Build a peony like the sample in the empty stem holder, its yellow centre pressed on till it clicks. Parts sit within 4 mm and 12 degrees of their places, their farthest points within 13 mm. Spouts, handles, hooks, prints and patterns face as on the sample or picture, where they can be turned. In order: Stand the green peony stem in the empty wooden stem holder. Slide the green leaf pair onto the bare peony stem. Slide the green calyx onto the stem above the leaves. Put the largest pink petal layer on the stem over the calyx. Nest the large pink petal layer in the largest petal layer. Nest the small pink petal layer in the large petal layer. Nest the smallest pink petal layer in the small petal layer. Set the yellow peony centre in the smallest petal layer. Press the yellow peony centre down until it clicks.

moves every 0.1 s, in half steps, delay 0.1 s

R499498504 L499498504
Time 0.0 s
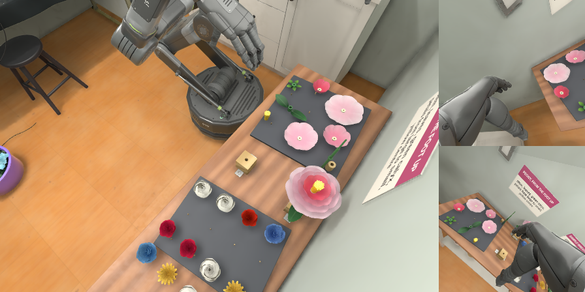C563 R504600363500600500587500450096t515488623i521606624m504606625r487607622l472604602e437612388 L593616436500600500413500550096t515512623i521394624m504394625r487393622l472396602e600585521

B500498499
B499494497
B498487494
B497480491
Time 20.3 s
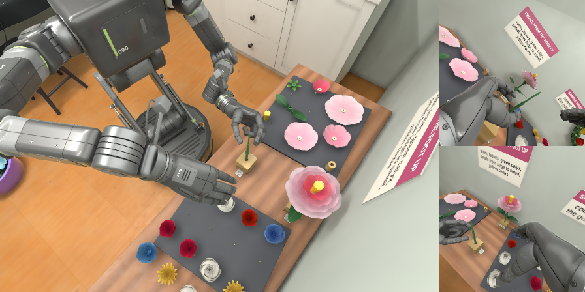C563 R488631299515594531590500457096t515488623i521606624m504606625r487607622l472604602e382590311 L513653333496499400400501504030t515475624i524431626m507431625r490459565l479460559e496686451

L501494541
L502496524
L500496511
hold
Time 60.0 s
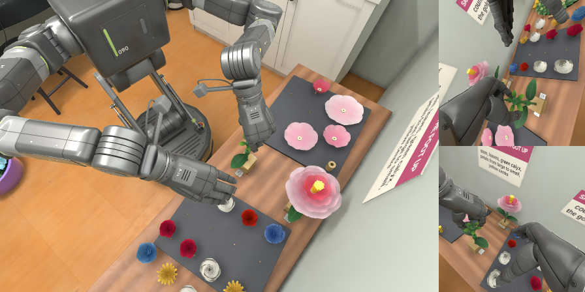C563 R488631299515594531590500457096t515488623i521606624m504606625r487607622l472604602e382590311 L515645327510599513474490596028t516481627i515422628m507455565r490458557l478458552e526620416

Lt500517496r500500503l501502506
Lm500500504r500500502
Li500496499r500500502l501501503
Lr500500502
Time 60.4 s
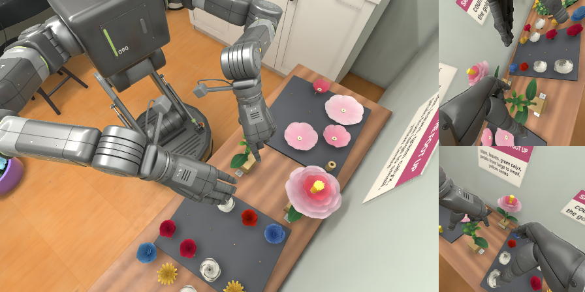C563 R488631299515594531590500457096t515488623i521606624m504606625r487607622l472604602e382590311 L515645327510599513474490596068t515510624i515397625m506456573r490459562l479461558e526620416

Lt499496501i500501500r500501503l500500501
L500484504t500489501i500508501
L500466504t500486500i500513501
L499446502t500488497i500514495
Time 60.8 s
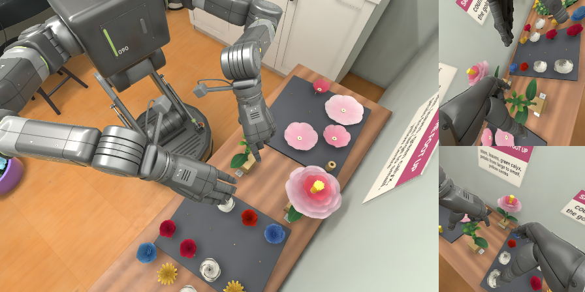C563 R488631299515594531590500457096t515488623i521606624m504606625r487607622l472604602e382590311 L515644327510599513474490596064t515507624i515399625m506456574r490460566l479461559e526620416

L499436502t500490492i500513490
L510440508t500488484i501513483
L527446519498496499500t500490486i501511488
L557468535497492501500t501489490i502510493
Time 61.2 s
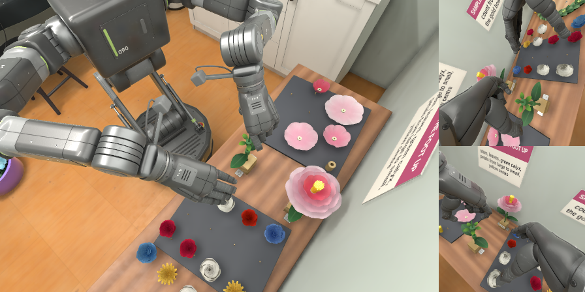C563 R488631299515594531590500457096t515488623i521606624m504606625r487607622l472604602e382590311 L515634327511599513474490596037t516490616i515419614m506456574r490460566l479461560e525614414

L583486551495490502500t501489496i501509498
L601510560495488502500t501490499i501511500
L604522563493486502500t501491500i500505500e538520574
L601536560495486502500i501505500
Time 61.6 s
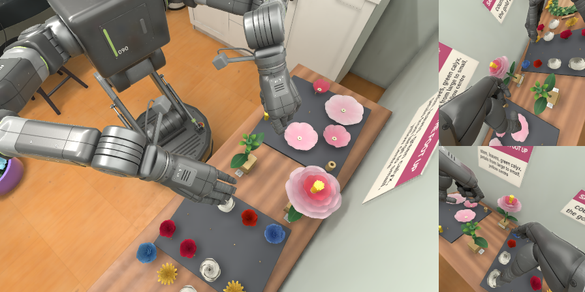C563 R488631299515594531590500457096t515488623i521606624m504606625r487607622l472604602e382590311 L529631335509599511469492595017t517476606i517432608m506456574r490460566l479461560e531615423

L598548558495486502500t500496500
L595558555495486502500t499505499
L593562554494486500500t500505500
L591562554494486500500t501498500
